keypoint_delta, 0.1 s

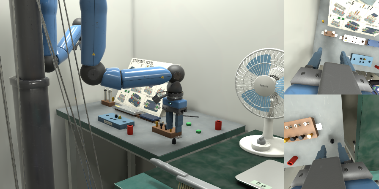R 129 441 1293, 0 100 1, 64 1 -76, 40. L -272 245 1842, 26 94 22, 65 0 -76, 61. Base. Camera 511, 0 23 97, 100 0 0

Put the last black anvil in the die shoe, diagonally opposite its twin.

R500513501502501498502500498 L499500500 B500500500
